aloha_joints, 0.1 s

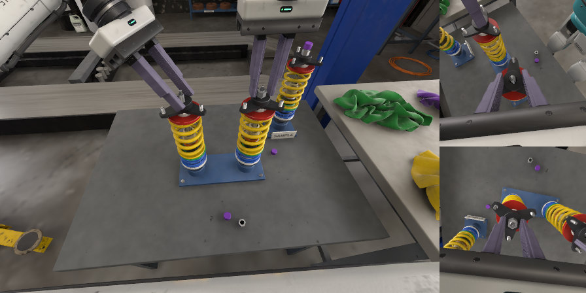R joints 111 27 -90 85 -72 101 -124, 481 -120 1052, 0 0 -100, -7 100 0, 30. L joints 85 31 -62 81 -68 96 -55, 476 58 1041, -20 -54 -82, -94 35 0, 40. Torso joints 322. Base. Head -3 52. Camera 145 -4 1284, 61 -4 -79, -6 -100 0
[1.483, 0.535, -1.078, 1.409, -1.190, 1.676, -0.965, 0.32, 1.933, 0.471, -1.570, 1.481, -1.258, 1.759, -2.168, 0.24, 0.322, 0.000, 0.000, 0.000, -0.061, 0.909]

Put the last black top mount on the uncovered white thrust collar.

[1.483, 0.536, -1.077, 1.410, -1.189, 1.676, -0.965, 0.24, 1.931, 0.471, -1.566, 1.482, -1.261, 1.761, -2.204, 0.24, 0.323, 0.000, 0.000, 0.000, -0.061, 0.909]
